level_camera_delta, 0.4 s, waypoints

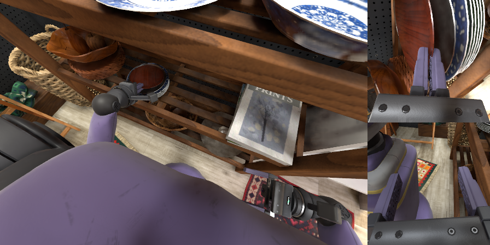R 160 350 -36, -96 7 28, 26 -16 95, 68. L -171 391 306, 21 58 79, -13 82 -56, 2. Camera 967, 0 93 37, 100 0 0

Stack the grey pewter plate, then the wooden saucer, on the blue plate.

R500500500 L500501501499500500515
